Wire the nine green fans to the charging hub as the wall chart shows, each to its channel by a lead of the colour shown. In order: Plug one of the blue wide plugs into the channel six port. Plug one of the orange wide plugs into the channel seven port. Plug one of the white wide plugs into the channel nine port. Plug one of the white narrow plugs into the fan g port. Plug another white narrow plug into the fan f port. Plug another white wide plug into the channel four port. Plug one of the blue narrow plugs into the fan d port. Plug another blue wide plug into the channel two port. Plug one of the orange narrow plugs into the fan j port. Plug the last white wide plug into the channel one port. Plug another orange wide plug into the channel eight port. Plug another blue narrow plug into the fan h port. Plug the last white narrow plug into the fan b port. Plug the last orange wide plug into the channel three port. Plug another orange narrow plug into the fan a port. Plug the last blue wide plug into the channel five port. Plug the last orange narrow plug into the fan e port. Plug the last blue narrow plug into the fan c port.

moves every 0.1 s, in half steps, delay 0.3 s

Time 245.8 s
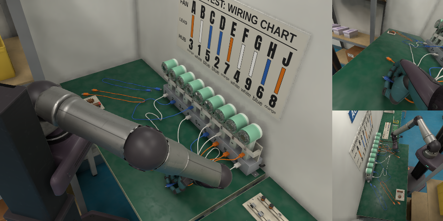C541 R506721404458590487452490587004t517534607i518563609m507544574r490540566l478539560e490616359

Rm500500497
Rm500500497r500500497l500500498
Rt500503499m500500497
Rl500501499
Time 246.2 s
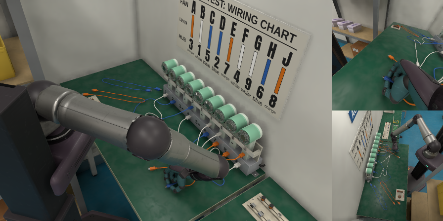C541 R506722404464591477448501585003t518535606i518561608m507544572r490540564l479539558e491611363

Rr500501499l500501499
R500500500
R499498502504502502500t500501499i500498499m500500501r500500501l500500501
R501498503509504506500t500498500i500501500m500500504r500500502
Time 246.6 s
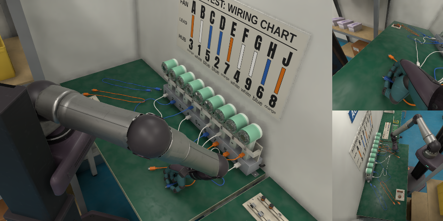C541 R506722404465591477447501585002t518535606i518561608m507544569r490540562l479540556e491611363

R501498503512506507500t500496500i500503500m499500505r500499505l500500502
R501498503514508508500t500496500m500500502r500499503l500500502
Rm500500502r499500502
hold
Rr500500501l500500501
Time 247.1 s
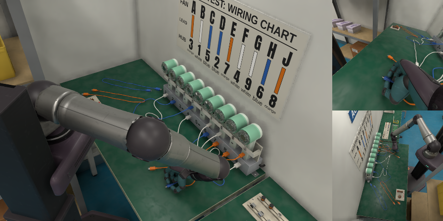C541 R506722404463591480449497586005t518533606i518562607m507543572r491540563l479540557e491613362

hold
hold
Rl501499501
hold
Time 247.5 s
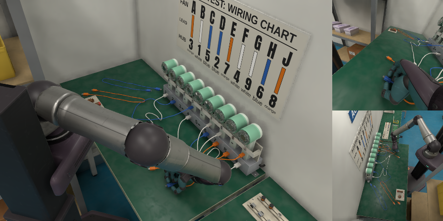C541 R506721404460590485451493587008t518530606i518564608m507543574r490540566l478540558e490615360

hold
R499500502
hold
hold
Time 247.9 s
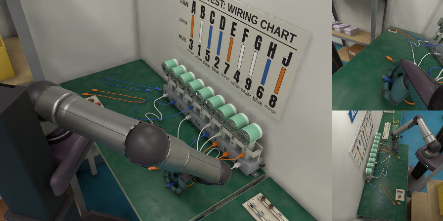C541 R506721404460590485451492587008t518530606i518564608m507543574r490540566l479539559e490615360

hold
R500500504491500494500
R503500508482500491500
R503500508477498487500
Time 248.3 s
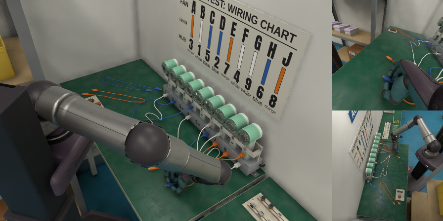C541 R506721405460590485451492587008t518530606i518564608m507543574r490540566l479539560e490615360

R502500505479496487500t499505500i500495500
R499500502484494491500
R498500499490496494500t500504500i500495500
Rt500499500i500499500
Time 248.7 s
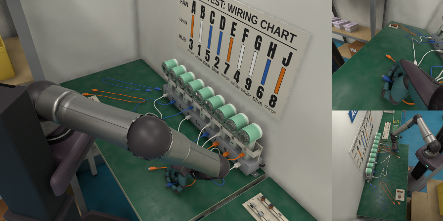C541 R507722405464591477451502587008t518530606i518564608m507543574r490540566l479539560e491612363

Rt501504497i501494497m500500499r500501498l500500499
R498500499498498499500t502512493i503488493m500500497r500500497l500500497
Rt502517490i503484490
Rt502515493i502486493m500500497r500500497l501500497
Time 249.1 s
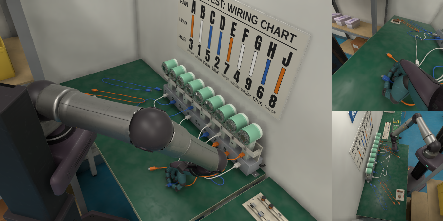C541 R507722405468590471449509586004t517533606i518560608m507543574r490540566l479539560e492608365

Rt501510495i500490496m500500497r500500497l501501497
R499492502t501507497i500493497m500500497r500500497
R499480502t501508496m500500497r500500497l500500498
R499458502500498500500i500492496m500500497r500500497l500500498
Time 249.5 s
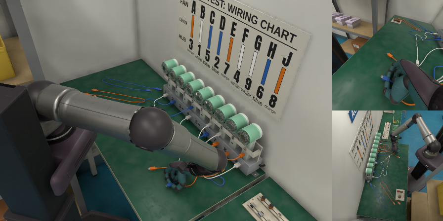C541 R507722405468590471448510585001t518535606i520558607m507543570r491540563l479539556e493608366

R499436502500494500500m500500497l500500498
R499432502502480501500m500500497r499501498l500501498
R503448503501460503500
R502470505502442505500
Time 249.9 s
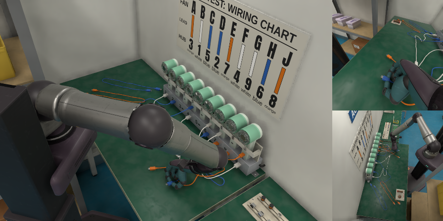C541 R507718405468590470448510585001t517534606i519557607m507543566r491540559l479540553e492606366

R506484507502432505500m500501499r500501499l500501499
R506490507502428505500
R506490507500428504500m500501499r500501499
R506490507500428504500m500501499r500501499
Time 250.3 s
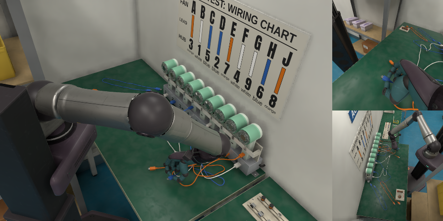C541 R508710405474590465430508571001t517534606i518557607m507543564r490541558l479541552e492600369

R506490507498428506500
R508492507498428506500
R510492508498428506500
R513492510498428506500
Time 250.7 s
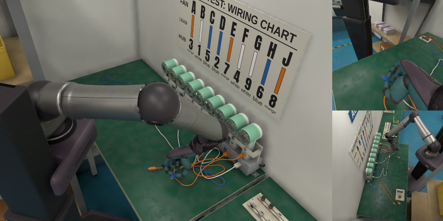C541 R510708406488590458408505538002t517534606i518557607m507545563r490542556l478542551e496600378

R515494510498428504500
R518494514497428503500
R521496513497428503500
R520494515496428505500
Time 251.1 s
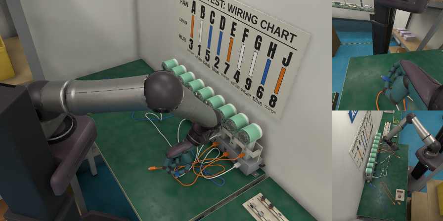C541 R512707407503589455400502498002t517534606i518557607m507545563r490542556l478542551e499599388

R523494513497428503500r500501499
R521494513495428502500e498486538
R521496513495428502500
R523496513495428502500
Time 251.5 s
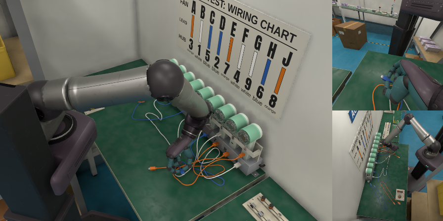C541 R517707409519589458409500458002t517534606i518557607m507545563r490542556l478542551e499597396

R524494514496428500500
R524494514496428500500
R526494515496428500500t501509496
R530494517494428500500
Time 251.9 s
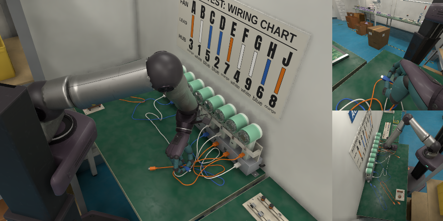C541 R521706412533588467433497426002t517534606i518557607m507545563r490543556l478542551e499594402

R533494520494428498500t501508496e491478516
R537492521494428498500t501510495i502491495
R538492522496428498500t501512494i502489494
R540492523497428497500t502514493i503488493
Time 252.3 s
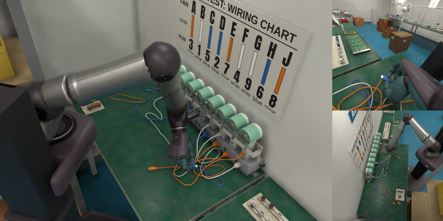C541 R527705415543588480469494405002t517534606i518557607m507545563r490543556l478542551e497590407

R540492523497428497500t502515492i503486492
R545494527495430496500t502517490i503485491
R552494532497434497500i503484490e495488491
R561496536497444497500
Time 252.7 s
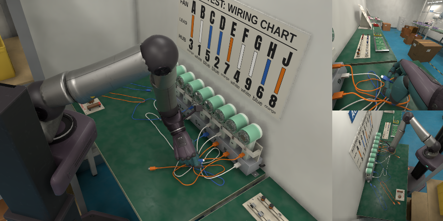C541 R534704419549587497509492401002t518535606i518557607m507545563r490543556l478542551e496586409

R568500540499458497500i503484490
R566502540499474497500
R560504539501486498500
R544502529
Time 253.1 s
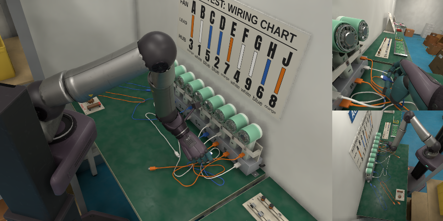C541 R543704425549586513543489410001t517535606i520557607m507545563r490543556l478542551e495584408

R526500517t502512494i503487492
Rt502507497i502491495m500500499r499501499l500501499
Ri502492496
hold
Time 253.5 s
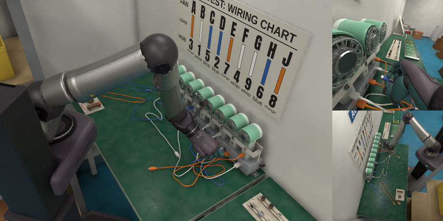C541 R552705431548586517550489414001t517536605i518557608m507545563r490543556l478542551e496586410

Rm500500501l500500501
hold
hold
hold
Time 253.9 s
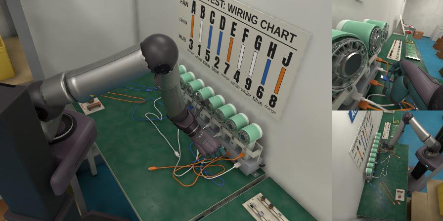C541 R553705432548586517550489414002t518535606i519557608m507545562r490543555l478543550e496586410

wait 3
R512498507498502499500
R526498517499506497500
R537498526497508497500
R542498530497510497500
R535498525
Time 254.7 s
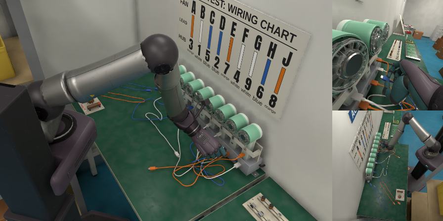C541 R554705432548586517550489414002t518535606i520557608m507545563r489543555l478542551e496586410

R527500518
R517498511500502500500
R510498508
R505494504500502500500
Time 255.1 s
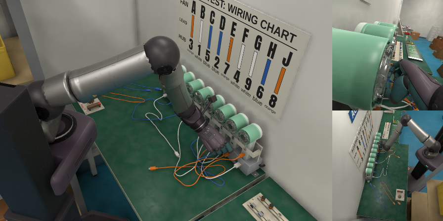C541 R561705436550586513546487412002t518535606i520557608m507545563r489543555l478542551e497590414

R503492503500504500500
R501488503502504501500t502509496i501490494r500500501
R501486503502506501500t502511495i501489493
R504486502t503513494i502487492
